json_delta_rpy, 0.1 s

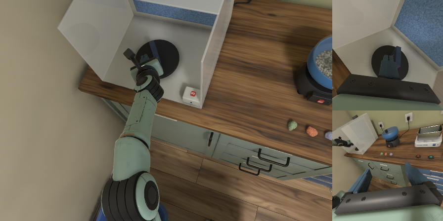R 213 -331 1082, 75 53 -40, 51 -85 -16, 94. L 574 532 955, 70 45 -56, 62 -77 14, 1. Camera 205 223 1657, 28 23 -93, 33 -93 -13

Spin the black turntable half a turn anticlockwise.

{"left": {"position": {"x": 4.8, "y": 9.5, "z": -11.8}, "rotation": {"roll": -1.7, "pitch": -1.6, "yaw": 0.5}, "grip": 0.00}}
